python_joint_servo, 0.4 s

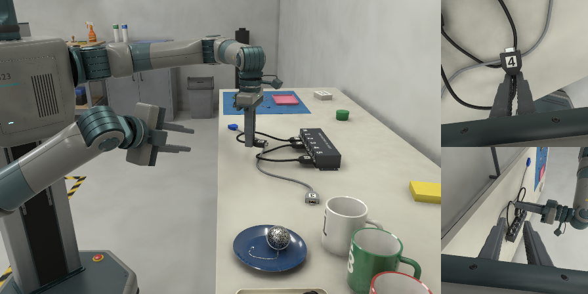R joints 63 9 -49 86 -81 66 -131, 606 194 165, -17 91 -38, -7 37 92, 34. L joints 98 68 -95 99 -87 91 55, 568 482 66, 0 0 -100, 41 -91 0, 9. Torso joints 627. Camera 1267 -337 484, -66 65 -37, 71 71 -2
right.servo_j([1.098, 0.161, -0.862, 1.499, -1.406, 1.151, -2.281])
right.gripper.move(0.034)
left.servo_j([1.708, 1.193, -1.659, 1.735, -1.517, 1.596, 0.960])
left.gripper.move(0.009)
torso.move(0.627)

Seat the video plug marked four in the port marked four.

right.servo_j([1.093, 0.161, -0.863, 1.497, -1.406, 1.150, -2.286])
left.servo_j([1.656, 1.097, -1.686, 1.389, -1.528, 1.537, 1.073])
left.gripper.move(0.000)
torso.move(0.630)
